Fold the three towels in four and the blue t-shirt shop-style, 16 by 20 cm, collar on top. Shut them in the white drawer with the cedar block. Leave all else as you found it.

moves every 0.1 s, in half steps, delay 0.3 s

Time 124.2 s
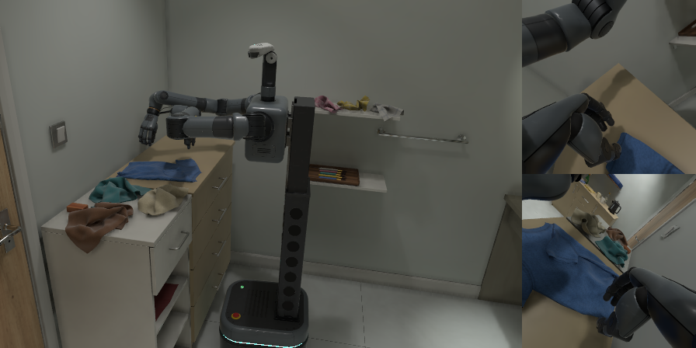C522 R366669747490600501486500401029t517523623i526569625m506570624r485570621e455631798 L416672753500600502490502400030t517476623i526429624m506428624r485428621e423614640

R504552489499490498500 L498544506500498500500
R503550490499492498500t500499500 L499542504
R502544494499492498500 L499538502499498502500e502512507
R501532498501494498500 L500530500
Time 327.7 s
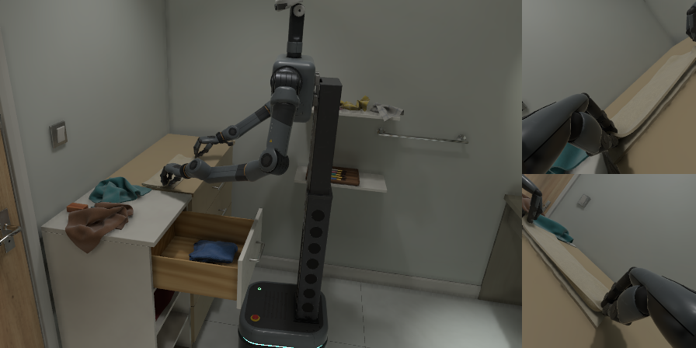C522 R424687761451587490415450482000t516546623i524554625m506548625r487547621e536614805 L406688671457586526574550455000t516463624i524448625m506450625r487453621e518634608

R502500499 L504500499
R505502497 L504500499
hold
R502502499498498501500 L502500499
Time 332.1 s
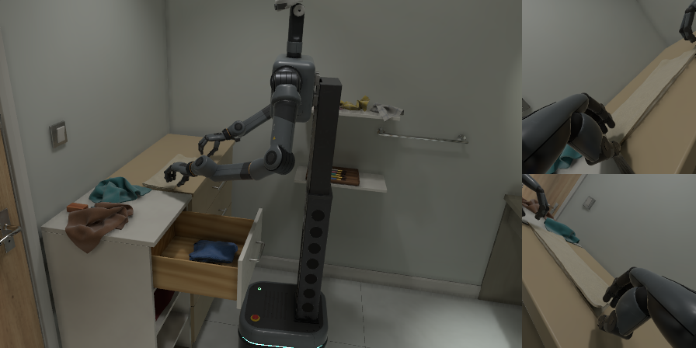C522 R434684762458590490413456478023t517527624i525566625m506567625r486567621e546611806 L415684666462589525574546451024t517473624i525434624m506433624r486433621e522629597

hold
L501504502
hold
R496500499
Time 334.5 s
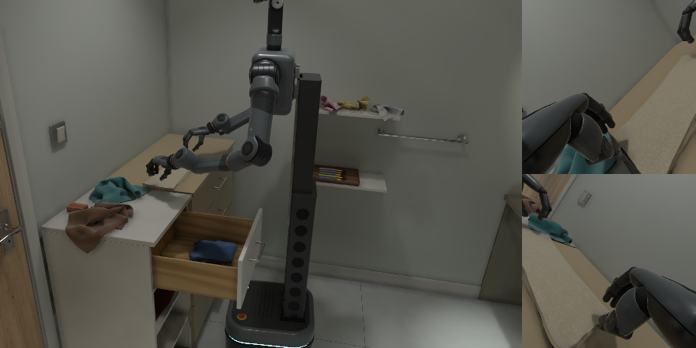C522 R414678764460591490412459477023t517527624i525566625m506567625r486567621e534611801 L394679668464590525575544451023t517473624i525434624m506433624r486433621e504621597

hold
hold
hold
hold
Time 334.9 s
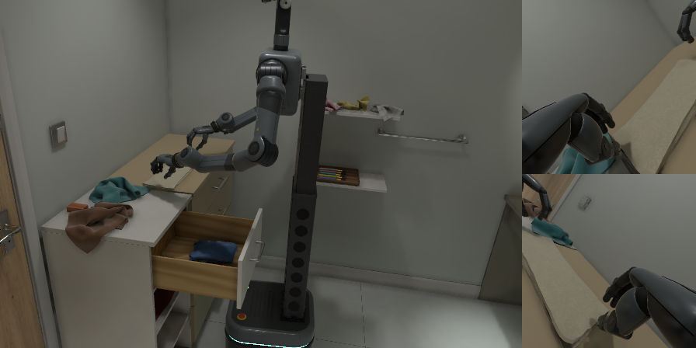C522 R420676763458590490413457477023t517527624i525566625m506567625r486567621e535611801 L400676667462589525574546451023t517473624i525434624m506433624r486433621e504621597

hold
hold
R491478483498498501500t500495500i500505500m500505500r500505500e454456547 L500492506497500495500t500505500i500495500m500495500r500495500
R483480495499502491500t500491500i501509500m500509500r499509500e413406586 L490490512493500489500t500510500i501489500m500490500r499489500
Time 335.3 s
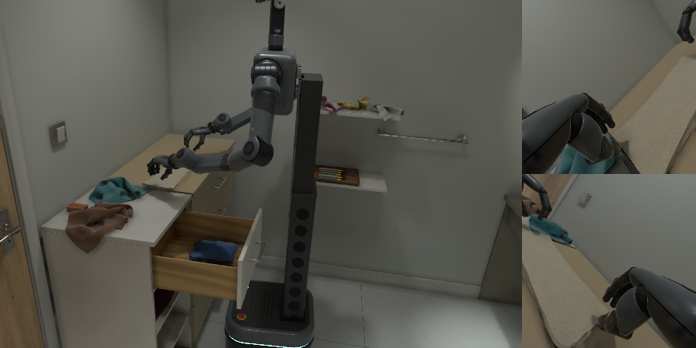C522 R416677764459591490412458477023t517527624i525566625m506567625r486567621e534611801 L397678667463589525575545451023t517473624i525434624m506433624r486433621e504621597

R485490522505510478500e401386583 L484486518490498484500t500515500i501485500m500485500r499488500
R488486526506512473500e412398555 L487480523488498479500t500514500i501486500m500486500r499487500
R493474517506512473500i500502500 L494474527484498476500r499491500
R495468511504512472500 L500474527483498474500
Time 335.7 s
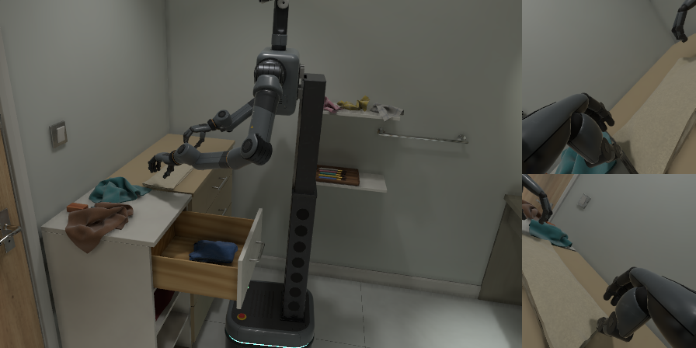C522 R416673761460591489412459477032t517523624i526571625m506571625r485571621e525601811 L398676668466591523576541450032t517478624i526429624m506429624r485429621e500619594

R493468510505512470500 L500478527483498474500
R491472510505512470500 L497484529483500474500
R491476508504510474500 L496490532484504476500
R492478506502506480500 L498494535487508481500
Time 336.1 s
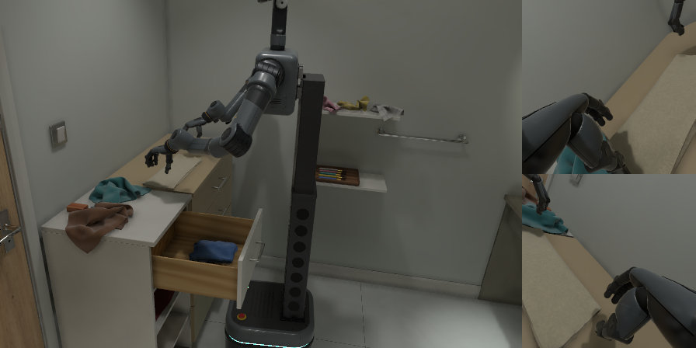C522 R414669766479598496404478483041t517518624i526575625m506576625r485576621e508581819 L396671674482598512583522448059t517491624i527416624m506415624r484416621e483610590

R496478505502502486500 L504496535491518489500
R501478504502496494500 L508498534495526496500
R501478504501494498500 L511500533496530499500
R498480506501496498500 L510502535497530497500
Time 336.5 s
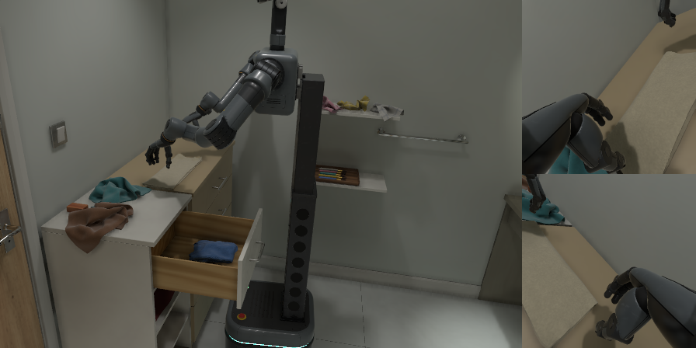C522 R412663768499600500401499490041t517518624i526576625m506576625r485576621e499570820 L396669681500600500582500443060t517492624i527415624m506415624r484415621e469605594

R497482503499494498500 L507502538497530497500e463478518
R496486505499494498500 L505504539497530497500
R496486505501494498500 L505504537497530497500
R499486504501494498500 L507504538497530497500
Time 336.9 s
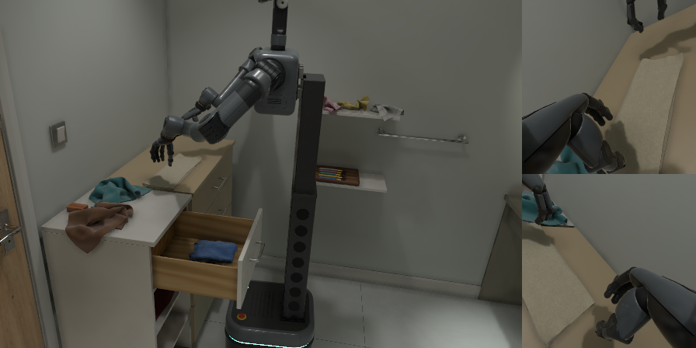C522 R413659769501600501401501486041t517518624i526576625m506576625r485576621e498566820 L399670688501600497567497426060t517492624i527415624m506415624r484415621e462601598

R501484502501494498500 L508504536499530498500
R502486501501496498500 L510504535499530498500
R500486500501496498500 L508504534498530499500
R500488500501496498500 L506506533500530500500
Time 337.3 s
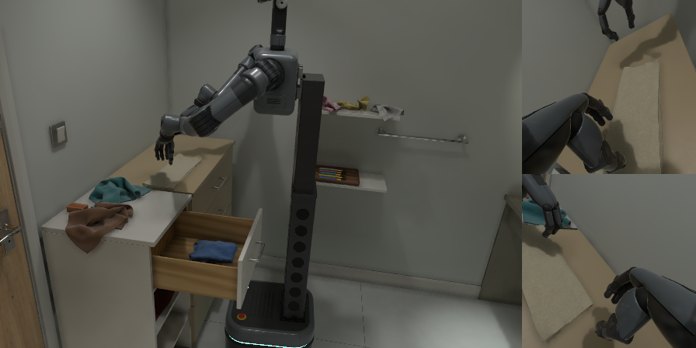C522 R412656771503600501402503481041t517518624i526576625m506576625r485576621e499562821 L400671697503600493548493413060t517492624i527415624m506415624r484415621e454597603

R498490499501496498500 L506508535504530499500
R500490500 L508510536506530500500
R500490500500498500500 L508512536504530499500
R500490500500496500500 L508514534504530501500
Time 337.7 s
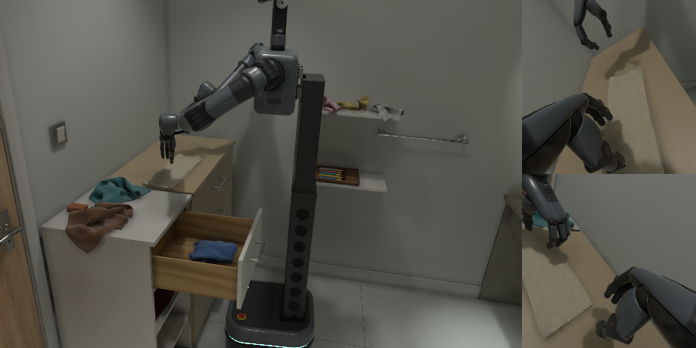C522 R412653770504600501403505478041t517518624i526576625m506576625r485576621e499560821 L401672704502600493527493404060t517492624i527415624m506415624r484415621e448595610

R500490500 L507516531506530502500
R500490500500498500500 L504520526506530500500
R501490498500496500500 L502522520504530499500
R500490500 L503524511504528501500
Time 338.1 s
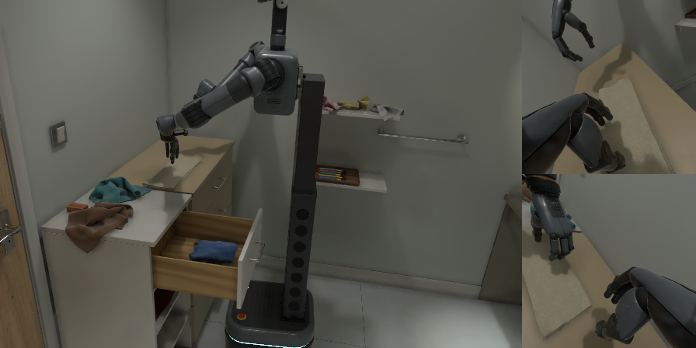C522 R412651771505600501403505476041t517518624i526576625m506576625r485576621e499558821 L403675712500600497504497400060t517492624i527415624m506415624r484415621e444594617

R500490500 L502528507504520501500
R500492500 L501532502502510501500
R501494498 L501530498500504500500
R502496499 L501524498
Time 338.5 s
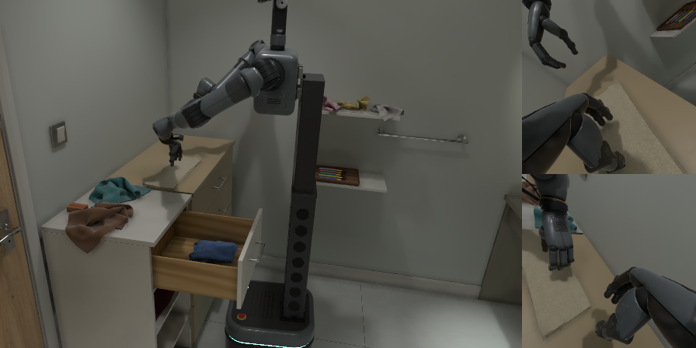C522 R412649771505600501404505474041t517518624i526576625m506576625r485576621e499556821 L404680716500600500483500401060t517492624i527415624m506415624r484415621e443597626

hold
R500498500 L500504500
hold
hold
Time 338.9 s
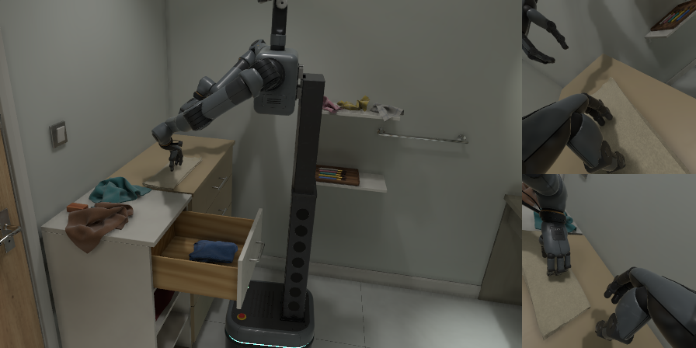C522 R412648771505600501404505474041t517518624i526576625m506576625r485576621e500556821 L404686716500600501480501402060t517492624i527415624m506415624r484415621e444600630

L500502500
L498504499
L498506499
L498506501
L498506501
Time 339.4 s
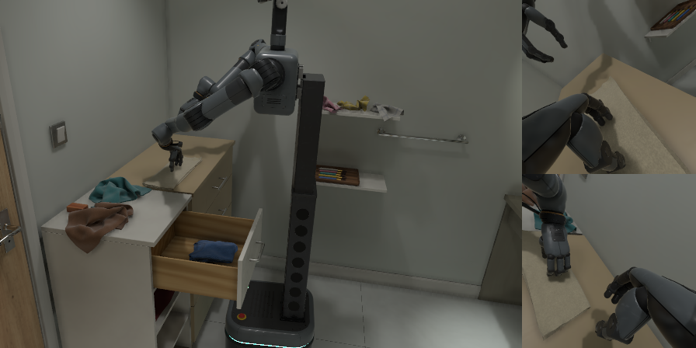C522 R412648771505600501404505474041t517518624i526576625m506576625r485576621e500556821 L404687716500600501480501402060t517492624i527415624m506415624r484415621e445600630

L498506499
L498506499500502500500
L498504501
L498502501
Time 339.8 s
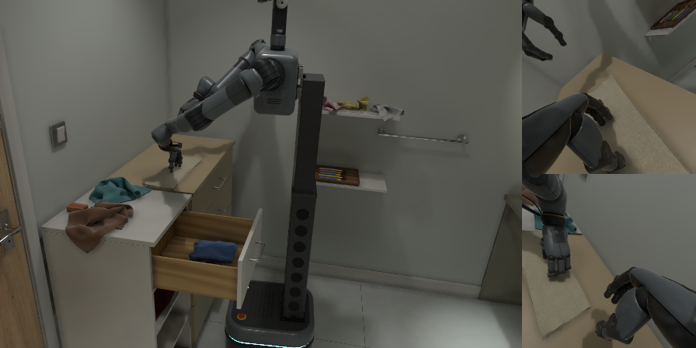C522 R412648771505600501404505474041t517518624i526576625m506576625r485576621e500556821 L403688716500600501480501402060t517492624i527415624m506415624r484415621e445601631

hold
hold
hold
L501504498
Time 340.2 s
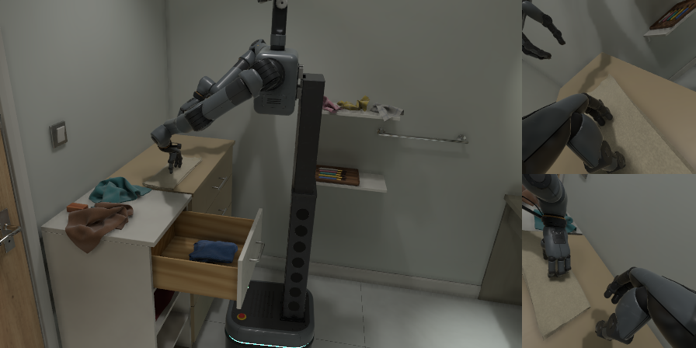C522 R412648771505600501404505474041t517518624i526576625m506576625r485576621e500556821 L403689716500600501479501402060t517492624i527415624m506415624r484415621e445601633

L501506498
L502508501
L500508500
L500508500
L500508500
L500506500m500500501
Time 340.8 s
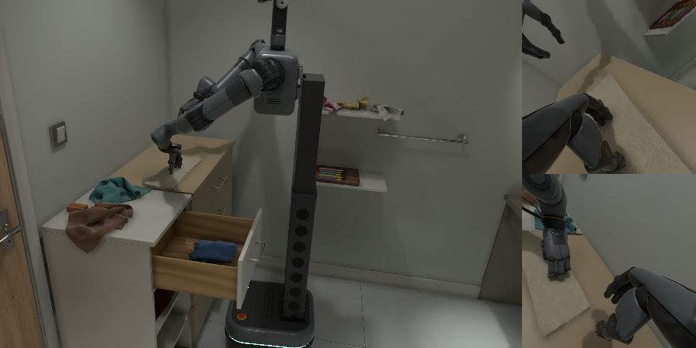C522 R412648771505600501404505474041t517518624i526576625m506576625r485576621e500556821 L403690716500600501479501402060t517492624i527415624m506415624r484415621e445602633

hold
Li500499501
hold
L500506500498500499500
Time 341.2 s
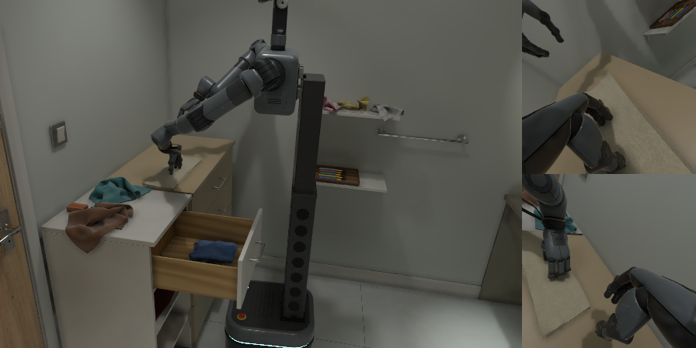C522 R412648770505600501404505474041t517518624i526576625m506576625r485576621e500556821 L403691716500600501479501402060t517492624i527415624m506415624r484415621e445602634

Lm500499500
hold
Lt500497500i500501500m500503500r500503500
Lt500495500i500503499m500505500r500505500
hold
L501508498t500495500i500504500m500505500r500505500
Lt500495500i500505500m500505500r500505500
